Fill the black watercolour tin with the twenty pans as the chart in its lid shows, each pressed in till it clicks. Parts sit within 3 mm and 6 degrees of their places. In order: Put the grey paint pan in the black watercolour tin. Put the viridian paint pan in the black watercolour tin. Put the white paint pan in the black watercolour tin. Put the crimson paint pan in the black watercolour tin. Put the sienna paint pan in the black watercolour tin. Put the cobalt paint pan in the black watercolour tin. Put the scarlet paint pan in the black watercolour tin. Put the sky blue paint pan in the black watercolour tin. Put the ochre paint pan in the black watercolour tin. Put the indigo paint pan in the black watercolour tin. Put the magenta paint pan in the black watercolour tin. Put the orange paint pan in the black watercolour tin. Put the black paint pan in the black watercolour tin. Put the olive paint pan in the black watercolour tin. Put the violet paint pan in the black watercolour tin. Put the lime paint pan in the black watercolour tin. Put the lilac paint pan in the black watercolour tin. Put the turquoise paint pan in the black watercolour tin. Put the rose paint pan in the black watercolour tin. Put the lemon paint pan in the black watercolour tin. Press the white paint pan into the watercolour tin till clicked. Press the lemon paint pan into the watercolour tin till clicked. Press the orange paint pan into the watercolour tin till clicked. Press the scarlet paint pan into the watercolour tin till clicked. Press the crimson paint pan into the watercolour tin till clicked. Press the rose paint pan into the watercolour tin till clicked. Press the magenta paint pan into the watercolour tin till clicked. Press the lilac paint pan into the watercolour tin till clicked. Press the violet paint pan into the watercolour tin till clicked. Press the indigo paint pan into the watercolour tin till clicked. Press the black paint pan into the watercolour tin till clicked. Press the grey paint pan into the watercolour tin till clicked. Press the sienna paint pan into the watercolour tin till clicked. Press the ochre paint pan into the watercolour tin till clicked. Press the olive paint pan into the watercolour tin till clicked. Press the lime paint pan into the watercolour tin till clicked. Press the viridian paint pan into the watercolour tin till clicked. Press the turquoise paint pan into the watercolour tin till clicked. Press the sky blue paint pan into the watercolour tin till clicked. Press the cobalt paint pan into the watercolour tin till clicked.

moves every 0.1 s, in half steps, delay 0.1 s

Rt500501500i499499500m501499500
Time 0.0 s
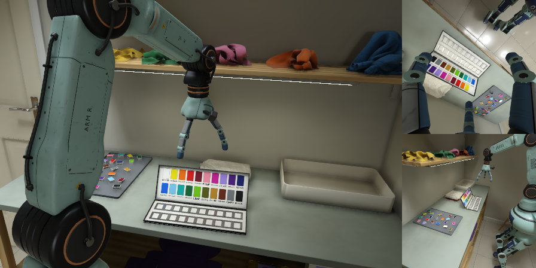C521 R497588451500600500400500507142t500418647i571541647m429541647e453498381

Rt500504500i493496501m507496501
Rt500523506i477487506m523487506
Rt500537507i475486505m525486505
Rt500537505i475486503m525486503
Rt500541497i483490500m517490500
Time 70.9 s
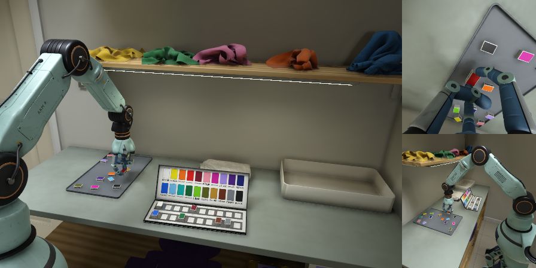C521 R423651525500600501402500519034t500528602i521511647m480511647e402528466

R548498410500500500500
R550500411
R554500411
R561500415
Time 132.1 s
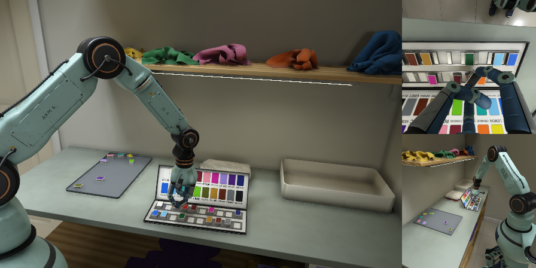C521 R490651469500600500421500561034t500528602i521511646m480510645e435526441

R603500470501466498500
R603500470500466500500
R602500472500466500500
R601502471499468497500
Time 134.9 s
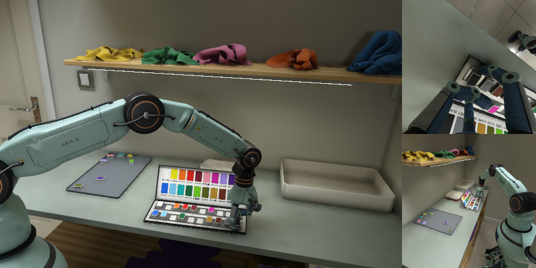C521 R536659456501600500401501517045t500528602i526515648m471516646e462557431

Ri502501499
Ri503501499m499500500
hold
R500498500
R495482501
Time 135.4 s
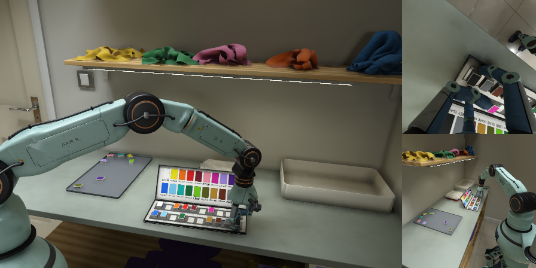C521 R536659456501600500401501517045t500528602i527516647m472516646e462557431

R483464506
R450460517
R418468526
R403480531
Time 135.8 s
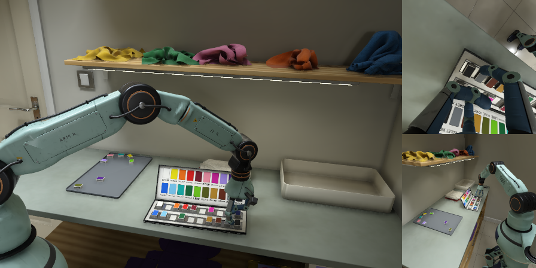C521 R530654457501600500401501517046t500528602i528516647m472516647e458549432

R397492533
R397498533
R395500533499502502500
R397500533499504502500
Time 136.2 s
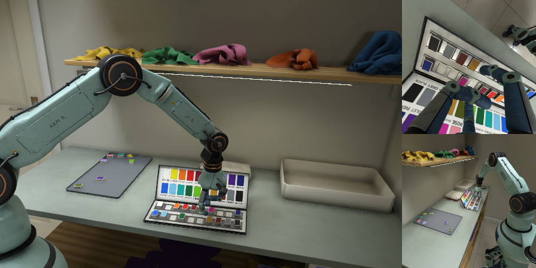C521 R508651465502600500401502517046t500528602i528516647m472516647e446534437

R397500533500506500500
R400500532500518500500
R400500532501530503500
R402500533501536503500
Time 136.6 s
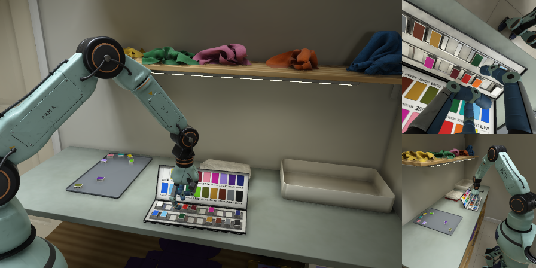C521 R485651472502600500403502524046t500528602i528516647m472516647e434525442

R400498532499538502500
R403498531499536502500
R402500533501536503500
R402500533502538501500
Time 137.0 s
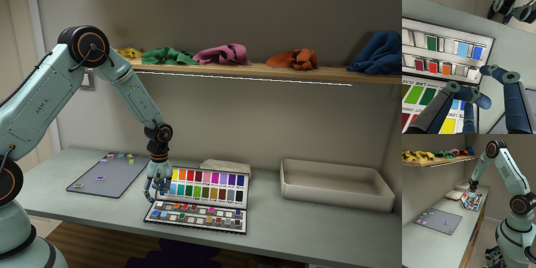C521 R463651479501600499413501550046t500528602i528516647m472516647e422519445

R402500533500538500500
R404500534499536502500
R403500536501536503500
R401500535502538501500
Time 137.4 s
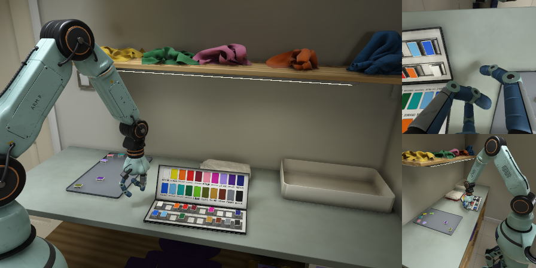C521 R441651486501600499431501572046t500528602i528516647m472516647e411516449

R402500533500538500500
R403500536499538502500
R401500535501538503500
R405500535502536501500
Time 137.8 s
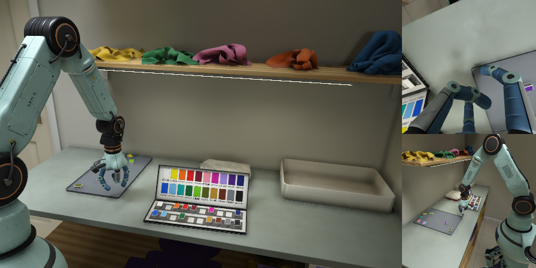C521 R419651494501600499454501589046t500528602i528516647m472516647e401515453

R402500537502538501500
R403500536501538503500
R403500536499536502500
R408502534500536500500
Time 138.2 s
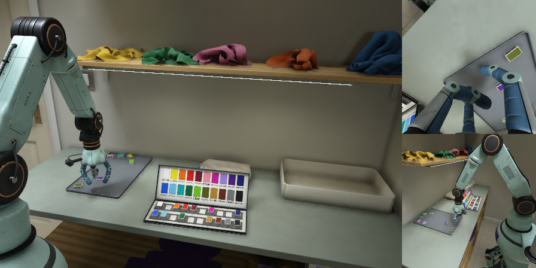C521 R397651502501600500481500598046t500528602i528516647m472516647e390515456

R413506530502532501500
R438512522502520501500
R464516514
R484510507501502503500
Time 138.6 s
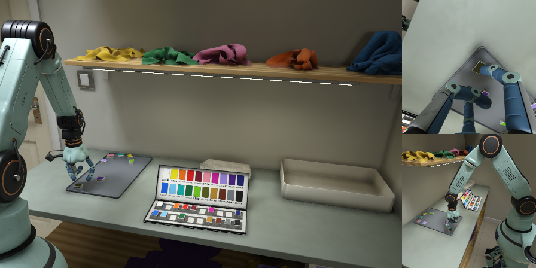C521 R379652508501600500503500600046t500528602i528516647m472516647e381518460

hold
hold
hold
R502516501
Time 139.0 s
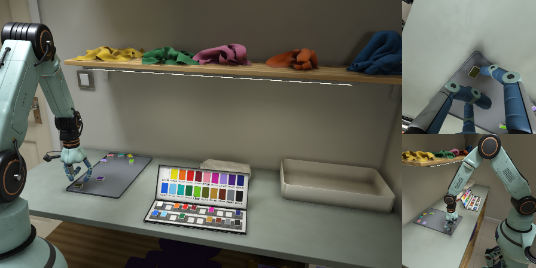C521 R377654509500600500504500600046t500528602i528516647m472516647e380519461

R502528501
R500530500
R500524500
R500514500
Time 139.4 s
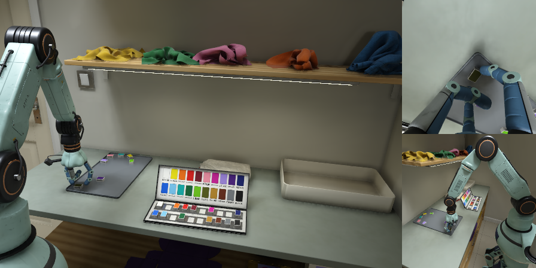C521 R377658509500600500504500600046t500528602i528516647m472516647e381522464

R500504500
hold
hold
Ri492496500m508496500
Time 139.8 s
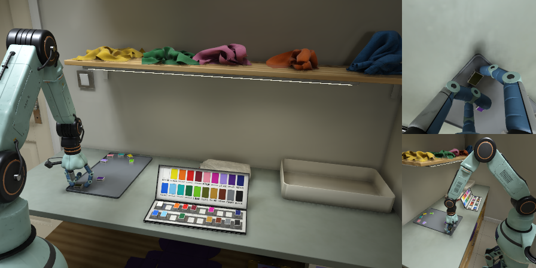C521 R377660509500600500504500600046t500528602i528516647m472516647e381523465

hold
Ri493496500
hold
Ri496498499m504498499
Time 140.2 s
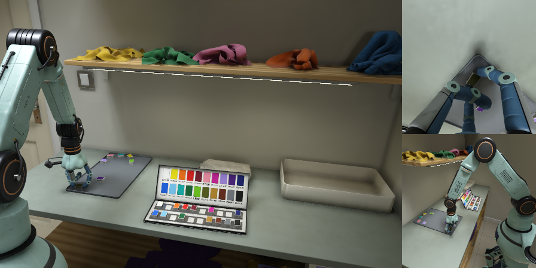C521 R377660509500600500504500600037t500528602i522513647m478512647e381523465

Ri495497499m506497499
Ri493497498m508497499
Ri492498498m510498499
Ri491499497m511499498
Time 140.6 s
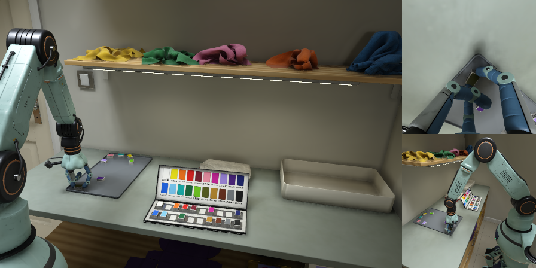C521 R377660509500600500504500600034t500528602i521510647m479511647e381523465

Ri490500496m511500496
hold
hold
R505482499500498500500
R517462494500494500500
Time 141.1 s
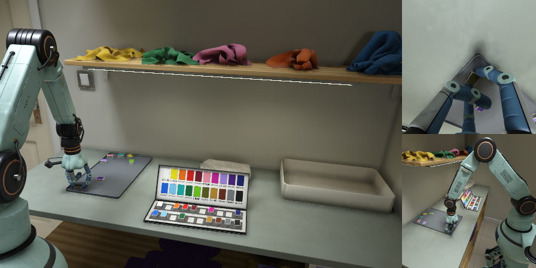C521 R377660509500600500504500600034t500528602i521511647m480511647e381523465

R548460482500484500500
R578468469500474500500
R596482463500468500500
R601494462498466499500
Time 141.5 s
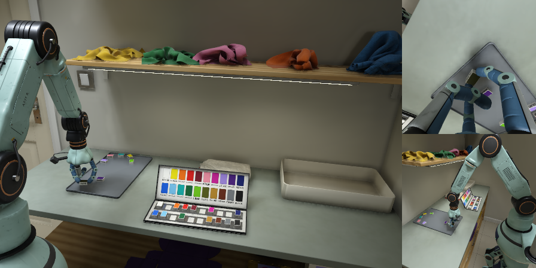C521 R387652505500600500492500600034t500528602i521511647m480511647e386517459

R601500462498466499500
R601500462500466500500
R602500460501466498500
R602500460499466497500
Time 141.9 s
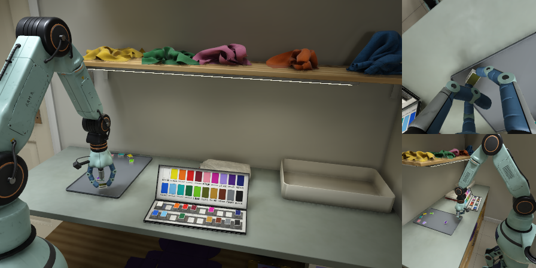C521 R410652497499600500467500594034t500528602i521511647m480511647e397515454

R601500462498466499500
R600500464498468499500
R601500462499466497500
R602500460501466498500
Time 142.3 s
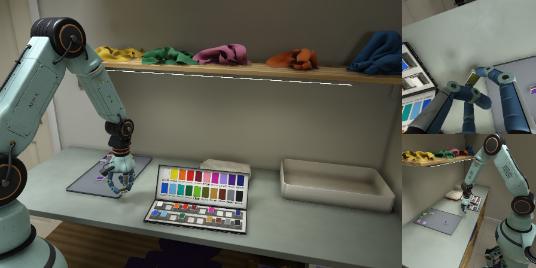C521 R432652488500600500444500583034t500528602i521511647m480511647e408515450

R602500460500466500500
R602500460498466499500
R603502463499466497500
R601502462501466498500
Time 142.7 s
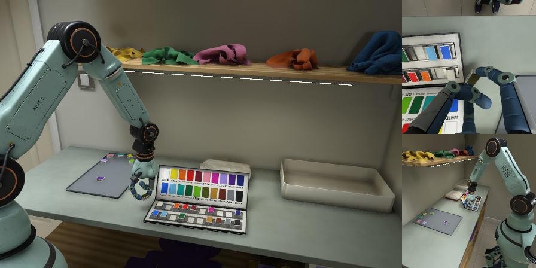C521 R455651480500600500425500566034t500528602i521511647m480511647e419518446

R602500460501466498500
R601500462499466497500
R600500464498466499500
R598500463500468500500
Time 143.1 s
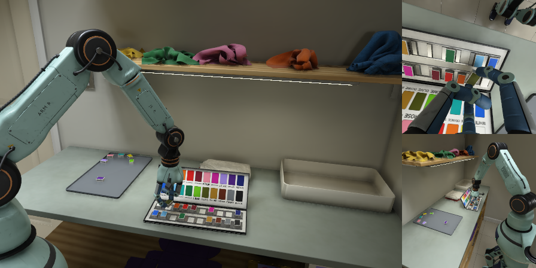C521 R478652471500600500410500544034t500528602i521511647m480511647e431522442

R596504463501468498500
R586508467499472497500
R562514478499482497500
R533518487
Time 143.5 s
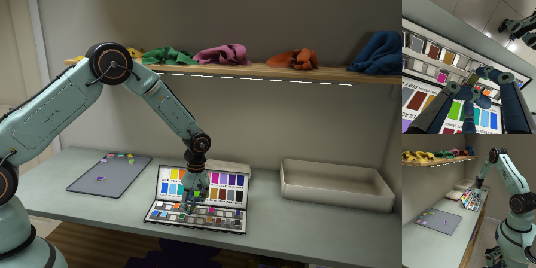C521 R499652463500600500402500522034t500528602i521511647m480511647e442530437

R513512494
R504504498
hold
hold
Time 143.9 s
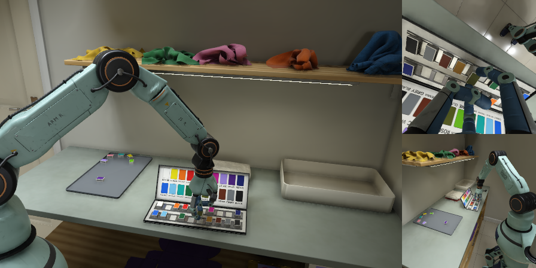C521 R503655461501600500402501519034t500528602i521511647m480511647e445533436

R501512503501500498500
R502524501
R500524500
R500516500
